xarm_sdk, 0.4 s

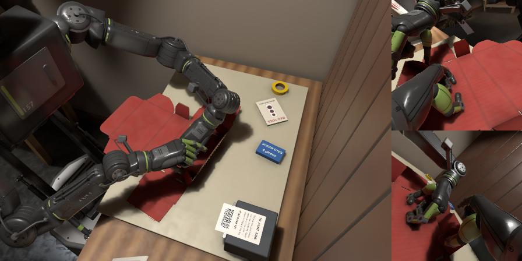R 516 121 81, 46 41 -79, 39 71 59, 58, tips 15 -3 124, 15 96 126, 6 43 74, -10 40 66, -22 39 60. L 433 187 11, -42 0 -91, 1 100 0, 13, tips 17 -27 106, 17 -67 108, 6 -43 75, -10 -40 66, -22 -39 60. Base. Camera 809 -256 895, -34 47 -81, 84 54 -3
right.set_servo_cartesian([515.7, 121.1, 81.2, 143.2, 9.6, 144.0])
right.set_gripper_position(513)
right.move_thumb(15.1, -3.3, 124.1)
right.move_index(15.3, 96.0, 125.6)
right.move_middle(6.3, 43.3, 73.8)
right.move_ring(-10.3, 40.4, 66.3)
right.move_little(-21.5, 38.6, 59.6)
left.set_servo_cartesian([432.8, 186.7, 11.1, -179.8, -24.8, 179.2])
left.set_gripper_position(113)
left.move_thumb(17.0, -27.3, 105.8)
left.move_index(17.3, -66.7, 107.7)
left.move_middle(6.4, -43.5, 74.7)
left.move_ring(-10.4, -40.0, 66.2)
left.move_little(-21.7, -39.0, 60.0)
base.move(0.0, 0.0, 0.0)

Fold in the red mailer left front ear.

right.set_servo_cartesian([540.4, 139.3, 75.9, 141.9, 9.8, 137.4])
right.set_gripper_position(499)
right.move_thumb(16.1, -2.2, 124.3)
right.move_middle(6.3, 42.7, 73.7)
right.move_ring(-10.4, 40.6, 66.4)
right.move_little(-21.3, 38.6, 59.6)
left.set_servo_cartesian([431.5, 188.0, 0.7, -180.1, -25.4, 179.5])
left.set_gripper_position(131)
left.move_thumb(14.9, -26.3, 107.8)
left.move_index(16.2, -68.2, 108.9)
left.move_middle(6.3, -43.6, 75.0)
left.move_ring(-10.5, -40.0, 66.2)
left.move_little(-21.3, -39.7, 59.5)
base.move(0.0, 0.1, 0.0)
